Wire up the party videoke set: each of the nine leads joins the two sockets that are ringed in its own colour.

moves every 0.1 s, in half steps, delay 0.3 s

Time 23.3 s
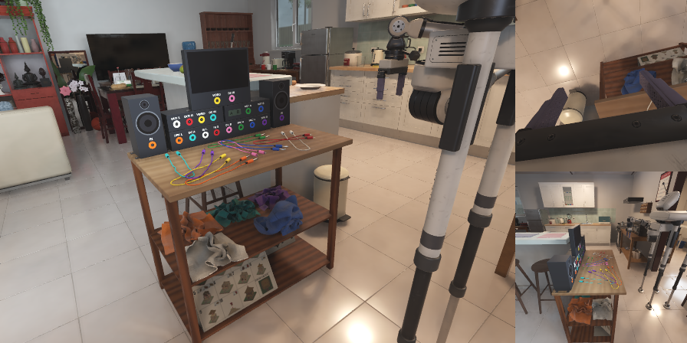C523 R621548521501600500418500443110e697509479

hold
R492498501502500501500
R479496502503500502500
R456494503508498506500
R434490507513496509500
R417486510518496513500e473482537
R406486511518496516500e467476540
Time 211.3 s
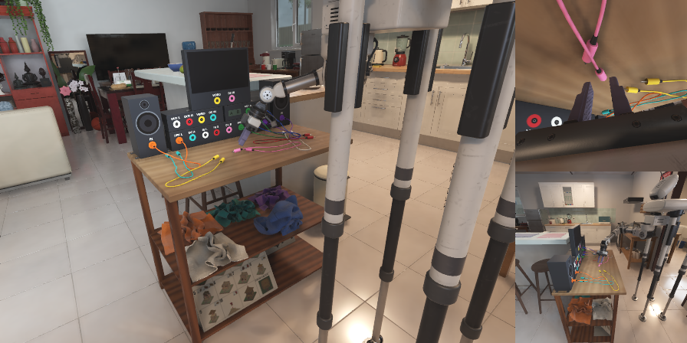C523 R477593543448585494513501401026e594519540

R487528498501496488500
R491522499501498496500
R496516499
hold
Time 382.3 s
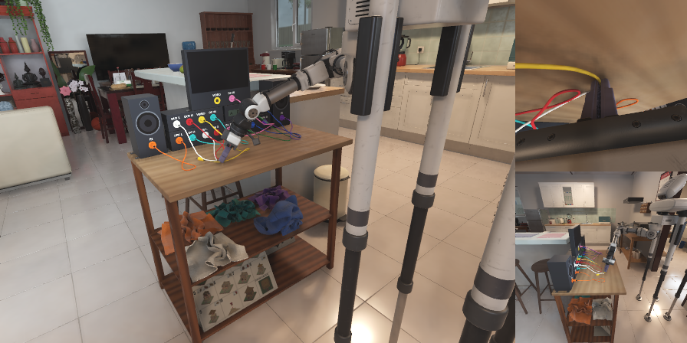C523 R460601513447585499501500400002e572516532

R589492502499504487505e558458487
R591494503498504489500e560462484
R584502503498504489500e553470484
R573504505500504490500e548474485
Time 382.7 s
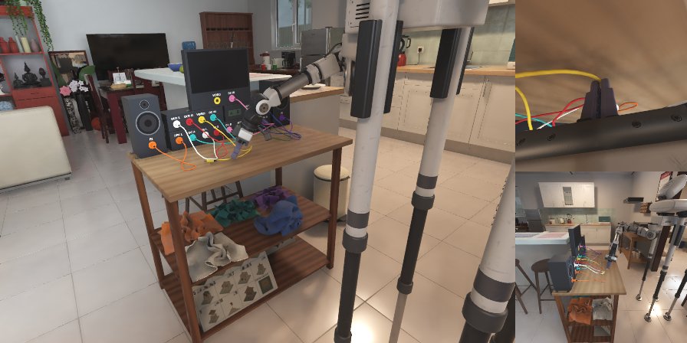C523 R473598514452587501498500400003e581511531

R552504503500504493500
R532504500499502494500
R513502499
R504502501
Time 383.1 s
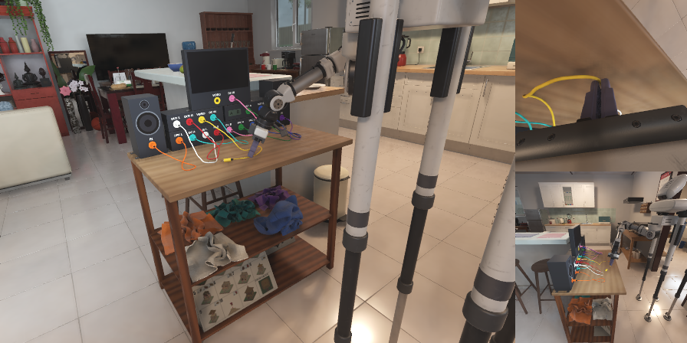C523 R489598514458591502495500400003e593504528

hold
hold
hold
R500500500500502500523
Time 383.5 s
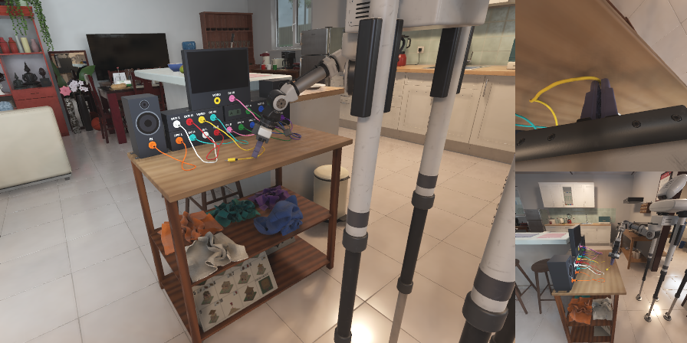C523 R492598514460591502495499400003e595503527

hold
hold
hold
hold
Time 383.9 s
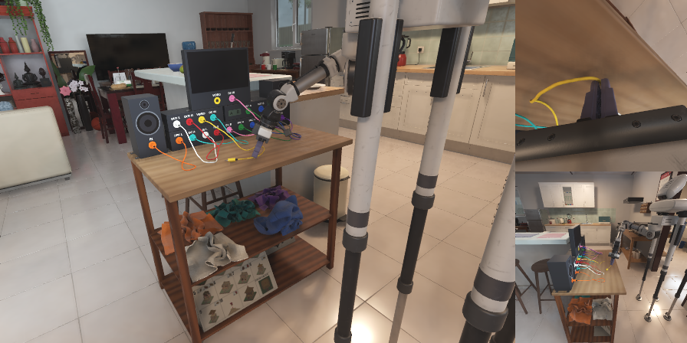C523 R492598515460591502494500400003e595503527

hold
hold
R502496501
R503490500503500500500
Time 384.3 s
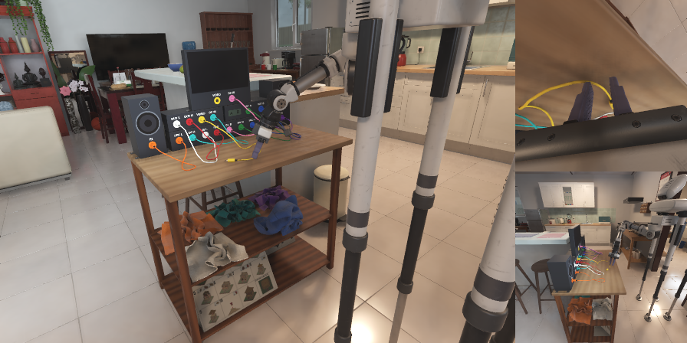C523 R492598515460591502494500400026e595503527

R503478500502500501500
R498470499
R488462499499500504500
R472460497501500506500
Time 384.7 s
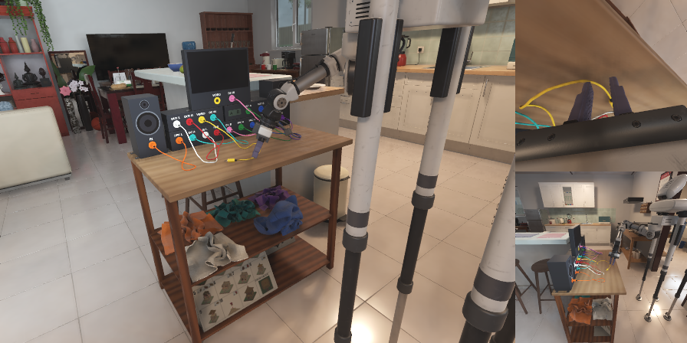C523 R492597515460591502494500400026e596502526

R458466497501500508500e480490503
R447478499500500510500e471502509
R442496498499502512500e464520513
R441510500500502510500
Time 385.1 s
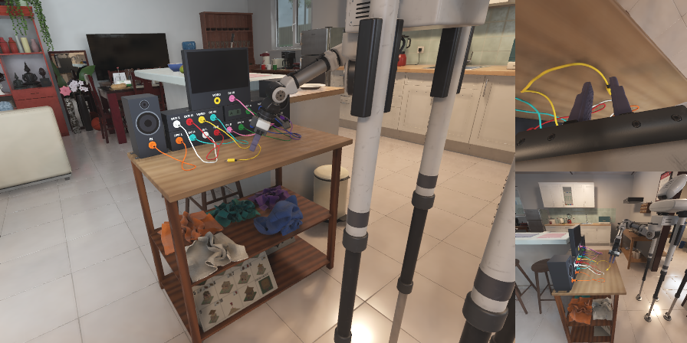C523 R489589514457590503494501400026e596499526

R453522501500502510500
R467524501501500508500
R481522499501500506500
R490514500502500504500
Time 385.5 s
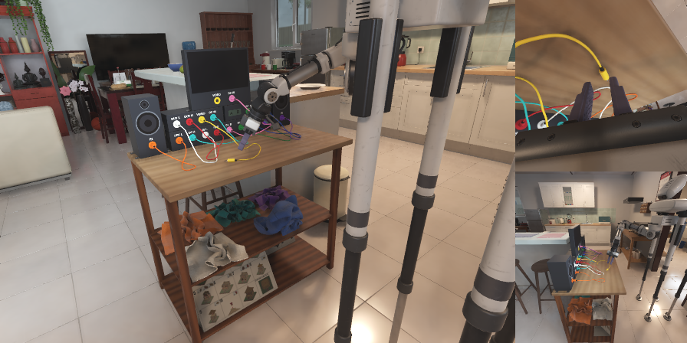C523 R478589514451587504493500400026e589502528

R496508502
hold
R500500500
hold
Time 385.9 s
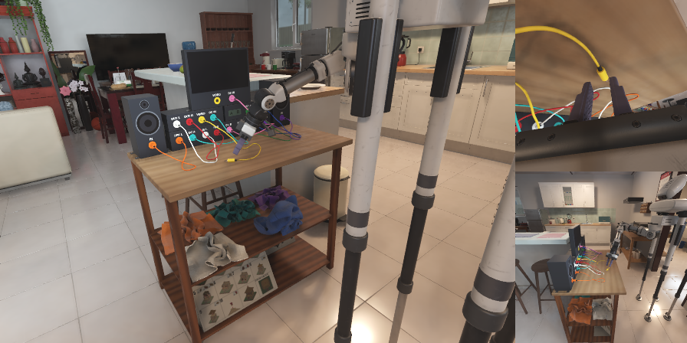C523 R474593514447585504493501400026e587508530

hold
R497504500498498499500
R493510500497494500500
R488518499499488502500
R482528497500484500500
R481530496500486500500
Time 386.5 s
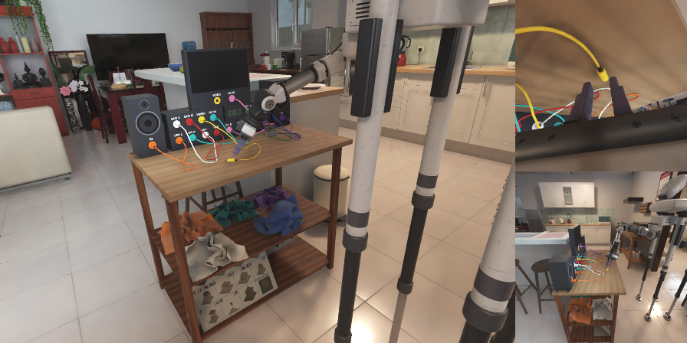C523 R474593514447585504493500400026e587509530

R482528497500490500500
R487522498e480508503
R492516501e486506502
R494508501
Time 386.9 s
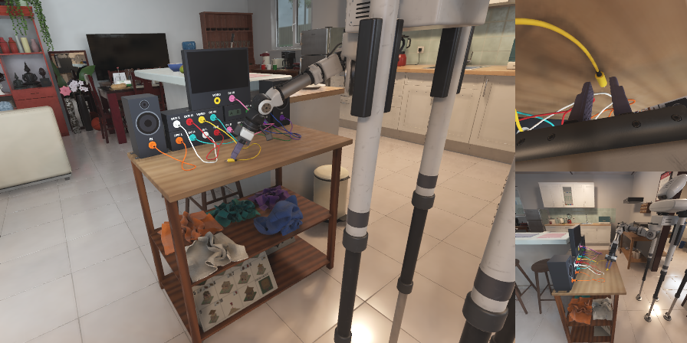C523 R471598514447585499502500400026e583511531

hold
hold
R500500500500500500474
hold
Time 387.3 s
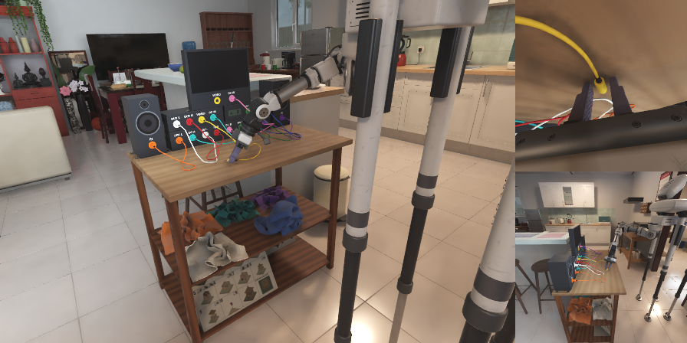C523 R469601514447585497504500400026e580513531

hold
hold
hold
R500498500
R503492500
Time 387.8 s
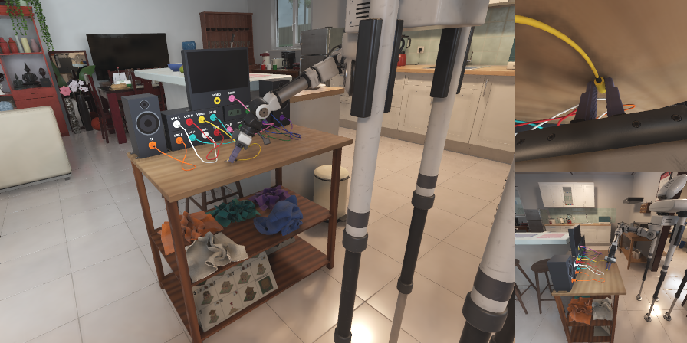C523 R469601514447585497504500400013e580513531

R505482503500504500500
R505468511500508500500
R504454522500512500500
R503440534500518500500e515460493
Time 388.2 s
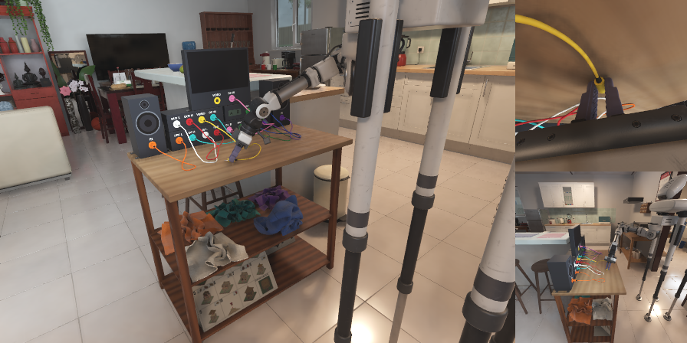C523 R469600514447585498504500400013e580512531

R500430549500524500500e513454492
R496424561500530500500e509454491
R491424575500536500500e503458492
R487428584500538500500e497462493
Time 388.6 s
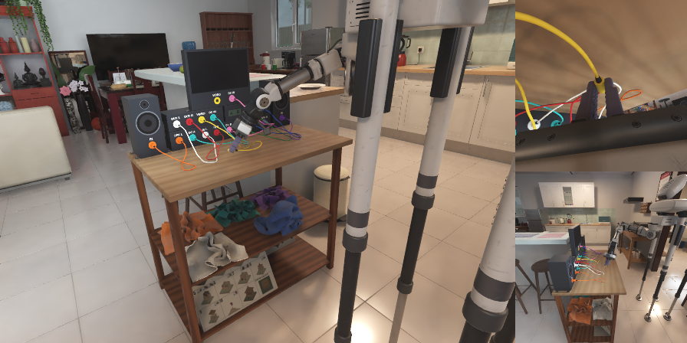C523 R470590519447585503494500400013e583507530

R485432590500538500500e489468495
R484436594500538500500e482468494
R486436596502538501500e476470495
R483436596502538501500e471472496
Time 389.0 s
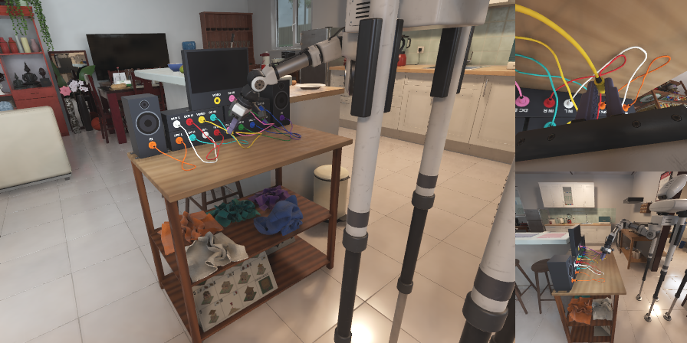C523 R468576534450585515470500405013e584499529

R483440593502538501500e465476497
R482448590500538500500e458480497
R480460584500538500500e452488498
R478472575500536500500e447494499
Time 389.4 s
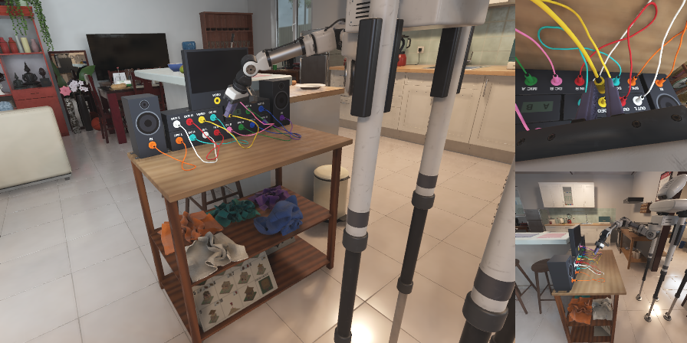C523 R465563553455585528446500416013e579493528

R477486560502530501500e448498500
R479496547502524501500
R483502530502518501500
R489504519500512500500
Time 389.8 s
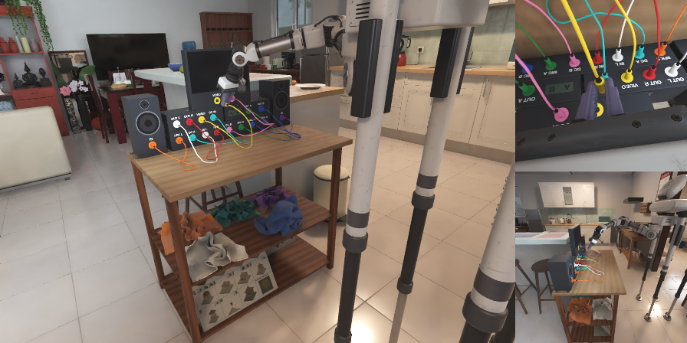C523 R461556570464585538426499432013e570490527

R493504510501508498500
hold
hold
hold
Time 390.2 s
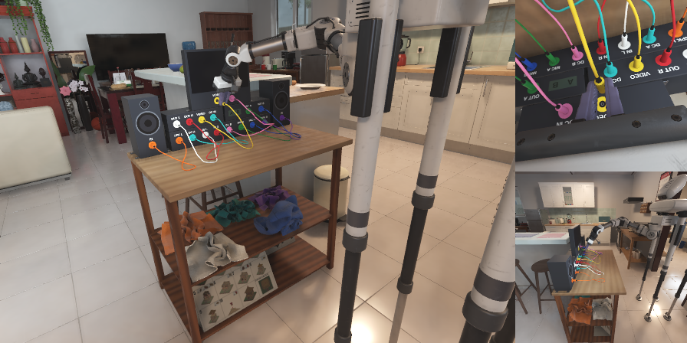C523 R458556575469585542419499441013e563491528

R499498509
R494496518
R491494530500500503500
R488494538
R486496537502500501500
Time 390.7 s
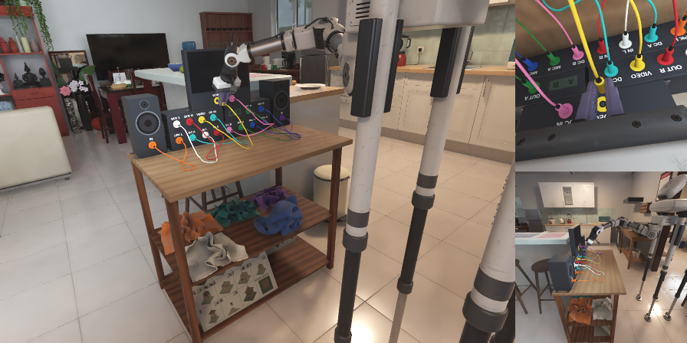C523 R457556576470585543418500442013e561491528

R485498531e477508498
R484498526e477508498
R487498522502500501500e481508499
R486498520503500502500e483508500
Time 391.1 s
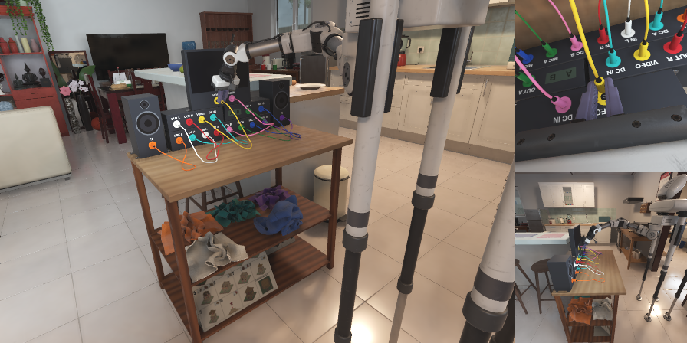C523 R455555582469585543418499442013e558494528

R485498521e487506498
R486498520505500503500
R487498518
hold
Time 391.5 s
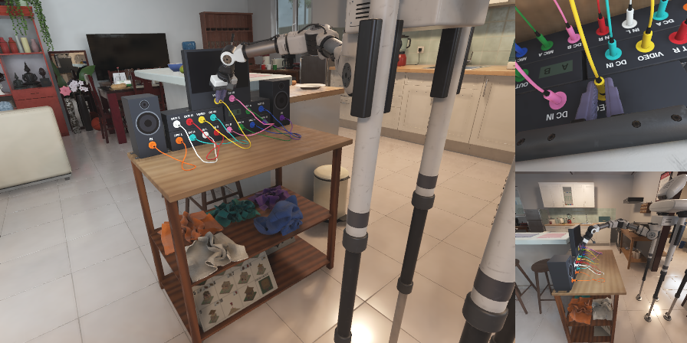C523 R452555587469584544418500442013e554496528

hold
R494498508505500503500
R499498502502500501500
R501498498
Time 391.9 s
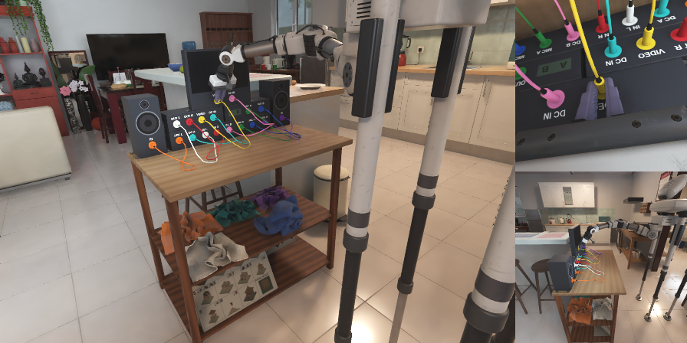C523 R452556588469585543418500442013e552497528

R501498498500500500513
hold
hold
hold
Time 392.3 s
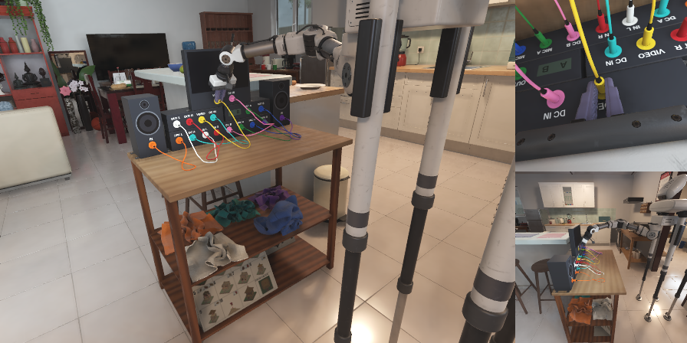C523 R452555588469585544418500442013e553496528

hold
hold
hold
R502498497
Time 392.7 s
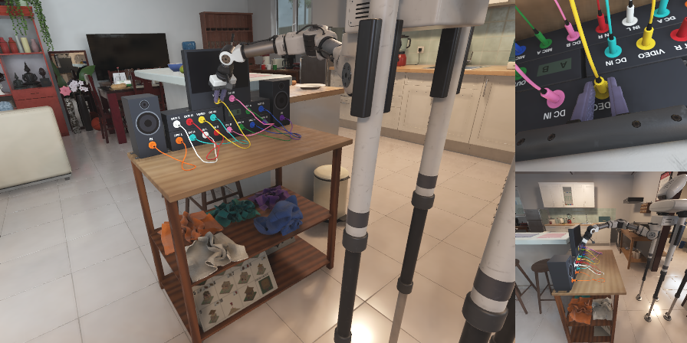C523 R452555588469585543418500442026e553496528

R505492493
R509482487502500501500
R515474479
R526468464502500501500
R535466454503500502500
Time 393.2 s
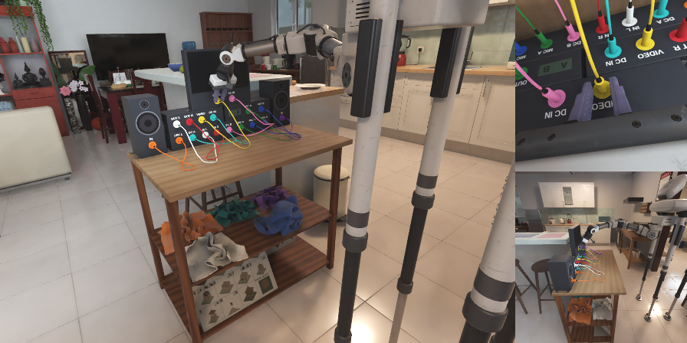C523 R452555587469585544418500442026e554496528

R544466445e570488501
R551468438503500502540e578504504
R556474435504500505540e582508502
R559478434505500503540e582512499
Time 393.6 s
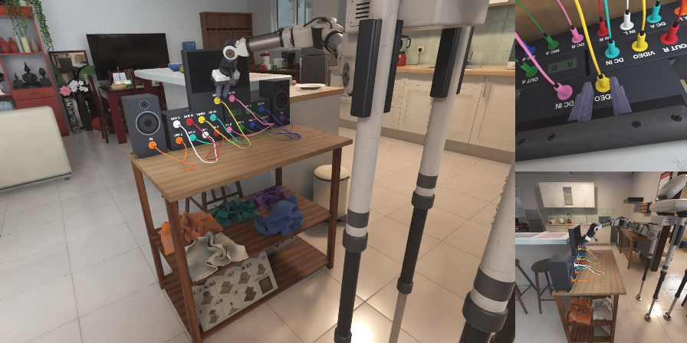C523 R457549581468583545418500442026e561490527

R562482434505500503540
R562484434505500503533
R564484435505500503500
R560486437503500502500
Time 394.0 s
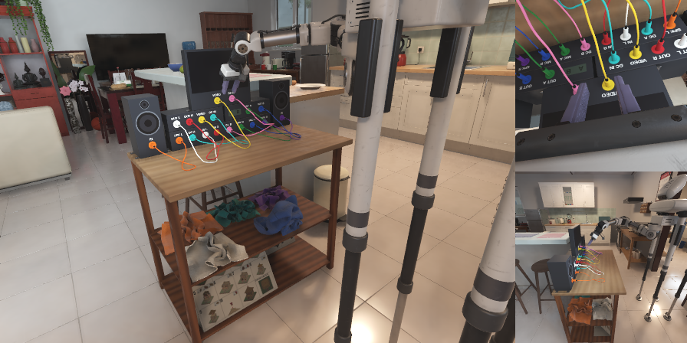C523 R468542568466581548418500442047e577491527

R550488447503500502500
R539490459e545518493
R528494471502500501500e531524498
R518498481e521514498
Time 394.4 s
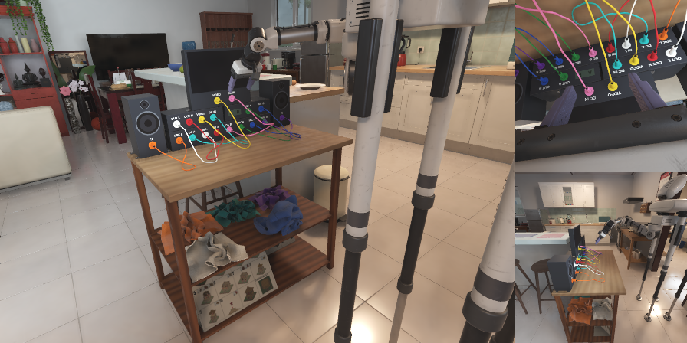C523 R481539555464578551418500442080e592490524

R509498491
hold
hold
hold
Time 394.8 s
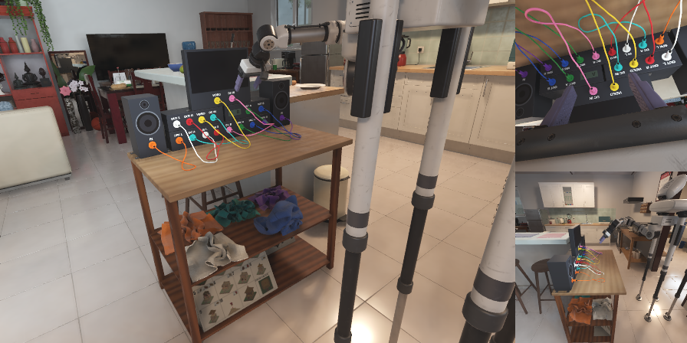C523 R487537549463576553418500442080e599492523

hold
hold
hold
hold
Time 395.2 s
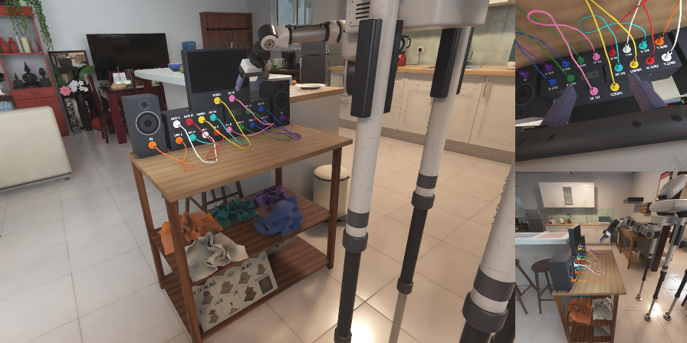C523 R487537548463576553418500442080e599492523

hold
hold
hold
hold
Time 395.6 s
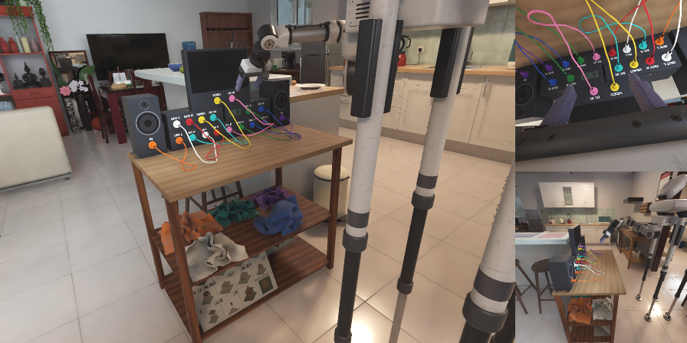C523 R487537548463577553418500442080e599492523

hold
hold
hold
hold
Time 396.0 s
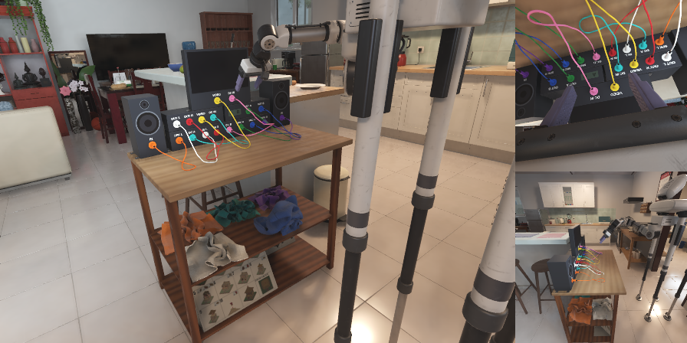C523 R487537548463577553418500442080e599492523

done
